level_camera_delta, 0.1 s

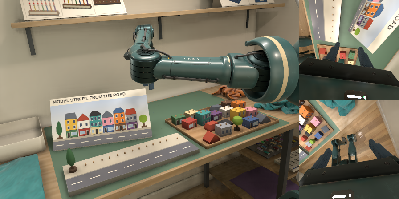R 722 193 1034, -12 99 -1, 99 12 4, 110. L -25 272 981, -1 100 -1, -38 1 92, 54. Base. Camera 1290, -2 32 95, 100 7 0

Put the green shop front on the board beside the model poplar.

R500499500500500500500 L542493540500500500500 B500500500
